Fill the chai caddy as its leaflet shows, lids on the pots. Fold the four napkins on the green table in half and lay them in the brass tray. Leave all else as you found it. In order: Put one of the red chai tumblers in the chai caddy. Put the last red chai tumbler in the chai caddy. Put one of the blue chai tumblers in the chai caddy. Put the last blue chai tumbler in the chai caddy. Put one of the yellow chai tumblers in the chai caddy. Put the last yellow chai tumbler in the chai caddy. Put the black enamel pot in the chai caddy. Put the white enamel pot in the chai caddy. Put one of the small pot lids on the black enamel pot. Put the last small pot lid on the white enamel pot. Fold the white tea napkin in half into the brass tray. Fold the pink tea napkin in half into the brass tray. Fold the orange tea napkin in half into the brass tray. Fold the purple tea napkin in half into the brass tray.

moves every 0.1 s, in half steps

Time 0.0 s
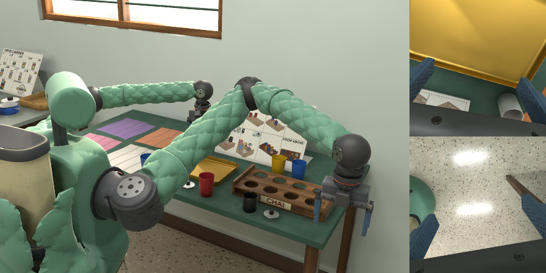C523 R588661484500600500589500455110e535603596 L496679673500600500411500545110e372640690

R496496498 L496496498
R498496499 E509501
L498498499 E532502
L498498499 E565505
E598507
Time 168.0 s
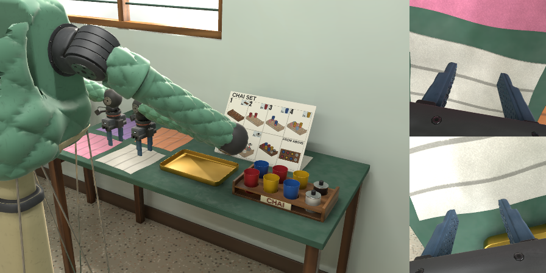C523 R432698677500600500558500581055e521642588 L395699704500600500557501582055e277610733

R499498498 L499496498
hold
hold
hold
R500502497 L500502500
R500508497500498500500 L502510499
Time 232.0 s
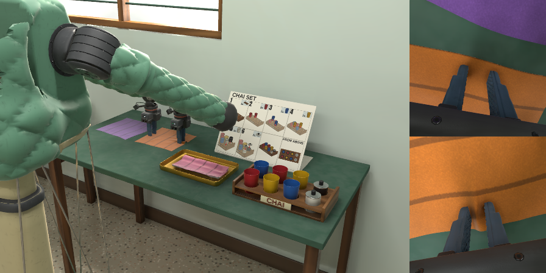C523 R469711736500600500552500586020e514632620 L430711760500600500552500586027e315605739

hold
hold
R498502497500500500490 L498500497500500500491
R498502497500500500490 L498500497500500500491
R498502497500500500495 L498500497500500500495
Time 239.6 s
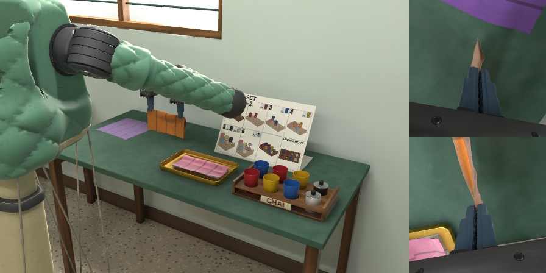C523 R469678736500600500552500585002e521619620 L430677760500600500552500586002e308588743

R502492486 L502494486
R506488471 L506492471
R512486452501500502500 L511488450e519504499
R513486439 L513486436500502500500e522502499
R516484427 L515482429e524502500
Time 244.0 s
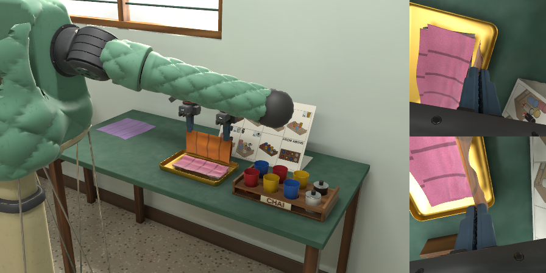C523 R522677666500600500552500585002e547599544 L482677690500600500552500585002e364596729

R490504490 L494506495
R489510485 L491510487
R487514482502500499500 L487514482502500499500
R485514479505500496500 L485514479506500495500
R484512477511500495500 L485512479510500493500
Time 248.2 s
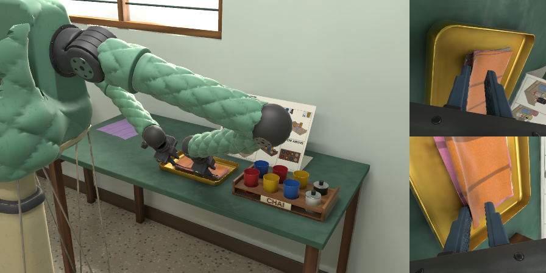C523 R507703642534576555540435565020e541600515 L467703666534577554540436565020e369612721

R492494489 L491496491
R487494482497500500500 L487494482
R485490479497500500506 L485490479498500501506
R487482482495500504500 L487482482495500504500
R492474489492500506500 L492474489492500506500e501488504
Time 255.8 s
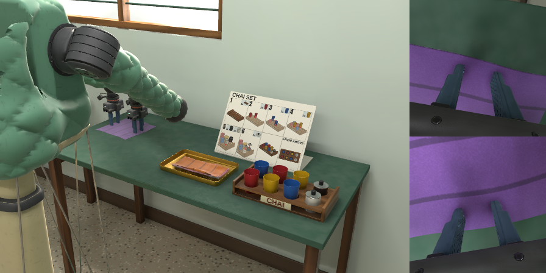C523 R411711770500600500559500581036e466638656 L374711798500600500559500581036e279592739

hold
R500500497501502502490 L500500497500500500490
R500500497501502502490e487492512 L500500497500500500490
R500500497500500500490e485492513 L500500497500500500490
R500500497500500500490
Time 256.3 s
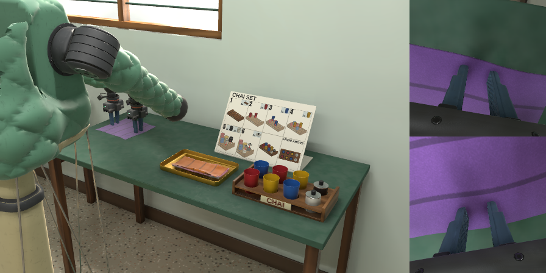C523 R411711770500600500560500580027e466637657 L374711798500600500559500581027e280592739

hold
hold
R500500497500500500493 L499500498500500500491
hold
hold
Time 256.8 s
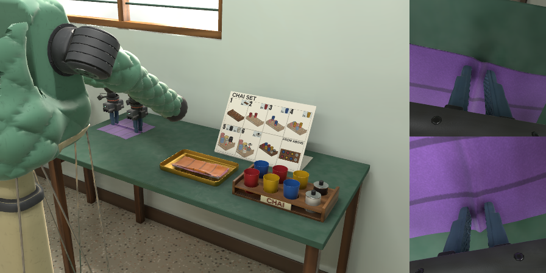C523 R411711770500600500560500580020e466637657 L374711798500600500559500581018e279592739

R502500499500500500490 L499500498500500500491
R502500499500500500490 L500500497500500500491
R502500496501500502495 L499500496500500500495
R502500496501500502495
hold
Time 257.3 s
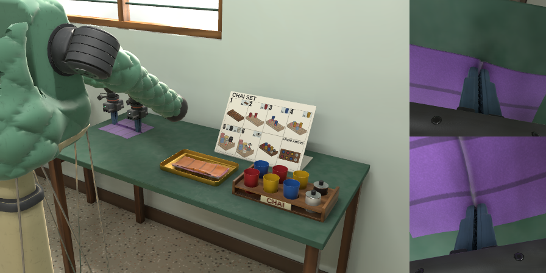C523 R411711770500600500560500580002e466637657 L374711798500600500559500581002e279592739

hold
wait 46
R500494497 L499492498e520502503
R500484497 L498482497
R502470499 L500466497
R502456496 L499456496
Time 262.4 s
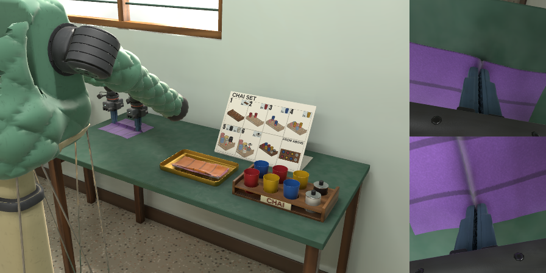C523 R411708770499600500560500580002e467636657 L374708798500600500559500581002e278590739

R501450494 L499448496
R499448496 L499448496
R500450497 L500448497
R502450499 L502450499e512486506
R502450499 L502450499
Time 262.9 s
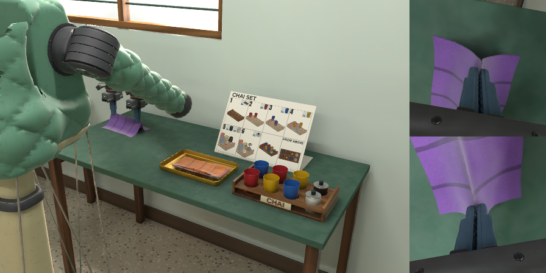C523 R411695770499600500560500580002e471633658 L374695798500600500559500581002e274583740

R500450497 L500448497
R500450497 L500448497
R500450497 L500448497
R500448497 L500452497
R500454497 L500456497e511486505
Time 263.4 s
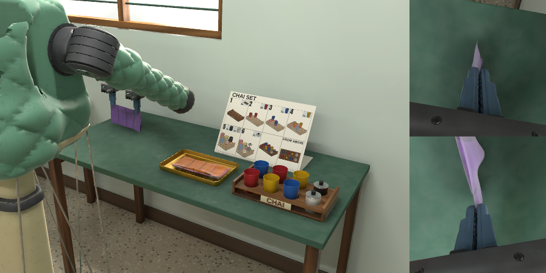C523 R411683770500600500560500580002e474629659 L374682798500600500559500581002e271578739

R500464497e493480517 L500464497e514490505
R500476497 L500474497
R500486497 L500484497
R500494497
hold
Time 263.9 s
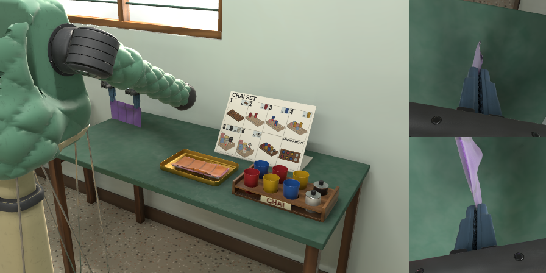C523 R411678770500600500560500580002e475626660 L374677798500600500559500581002e270575739

hold
hold
hold
L502496496
L504496495
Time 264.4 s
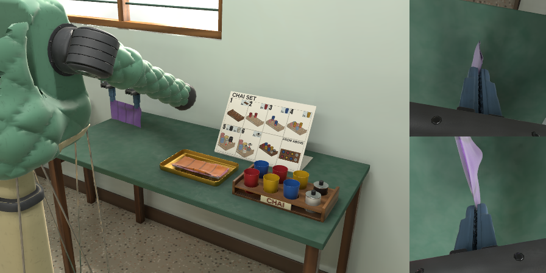C523 R411678770499600500560500580002e475626660 L374677798500600500559500581002e270575739

L504496495
hold
hold
hold
hold
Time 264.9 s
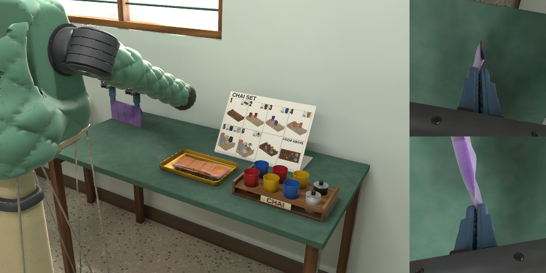C523 R411678770499600500560500580002e475626660 L374677797500600500559500581002e270575739

R508494484500498500500 L507494485
R518492467 L516494471501500502500
R531490450 L529492452
R540490436500498500500 L539488435
R544488428 L543486427e527504507
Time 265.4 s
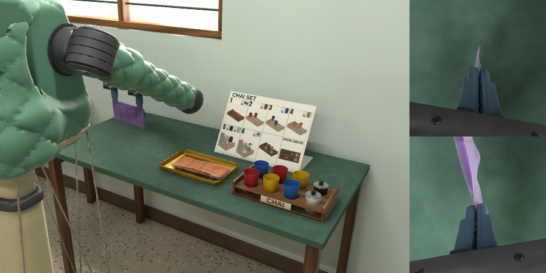C523 R417676761500600500559500581002e484628653 L380676788499600501559500581002e271575740

R545488425 L544488424500498500500e530504508
R546488424499498498500 L544490421e533504508
R546490424 L544490421e536506509
R546490424 L545488423e539508509
R546490424 L544488424500498500500e537512507
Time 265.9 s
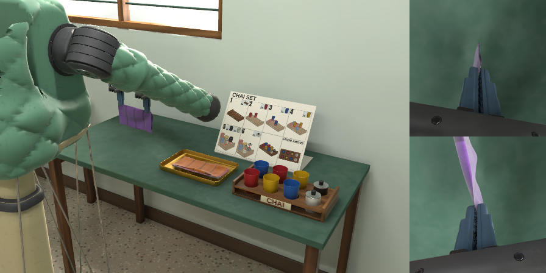C523 R429674742500600501558499582002e500631637 L392674768499600501558500581002e276573741

R546488424498498501500 L545488423e540510508
R548488423 L546488420497498500500e543508508
R546490424 L544488421e546508509
R546488424500498500500 L544488421500498500500e546506509
R545488426 L544490424
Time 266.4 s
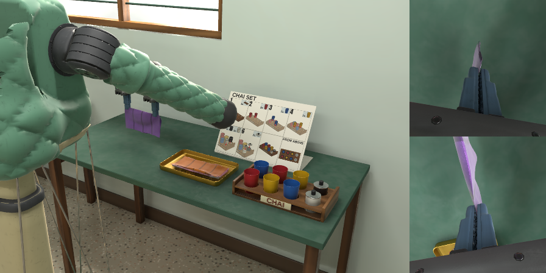C523 R441671722500600501556499583002e515631620 L404671748500600500557500582002e284573743

R546488424 L545488423
R546488427 L544486424
R548490423497498500500 L544490421500498500500e561510505
R548490426 L545490423e565508505
R549490428500498500500 L546490424e562508504
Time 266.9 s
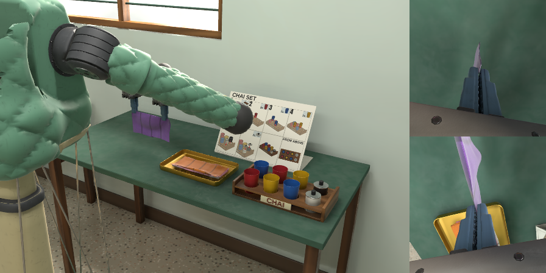C523 R455669702500600500555500583002e527627600 L416669728499600501556500583002e297574745

R549492428 L546494424e566514502
R549492428 L548494426500498500500e567514501
R550494429 L549494428e570518498
R552496428498498501500 L550496426e572516497
R553494430 L550496426e577518494
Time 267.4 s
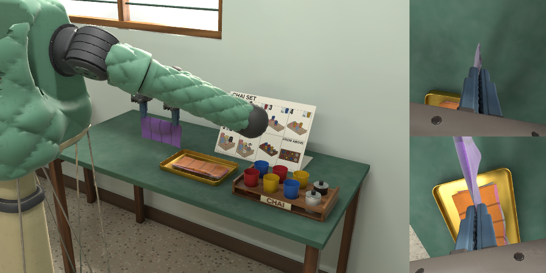C523 R469668683500600500554500584002e537621577 L430668708499600501555500584002e315577745

R551494431 L550496429499498498500e577516491
R552498432499498498500 L551498431
R553498434 L552498432
R555498433 L554500431500500500500
R553498434 L552500432
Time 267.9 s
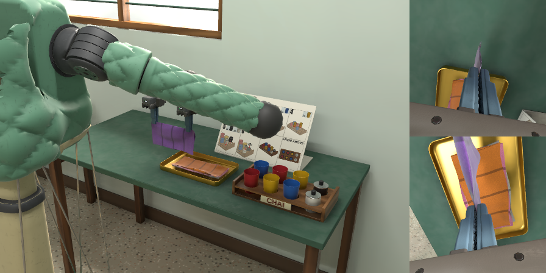C523 R484668665500600500553500585002e543611554 L445668690500600500554500584002e335580742

R555498433 L554500431500498500500e582516477
R553498434500498500500 L551500434e583510475
R555500433 L552498432
R555500433 L552500432
R551502438 L549504435
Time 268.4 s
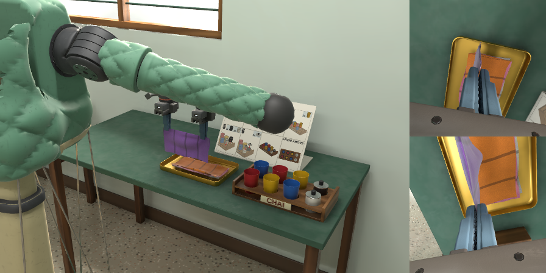C523 R499668647500600500553500585002e546597531 L460669672499600500553500585002e356583736

R544508446 L542510442500498500500
R527518466 L524520465
R510526483 L509526486
R499516498 L498518501
L496504501
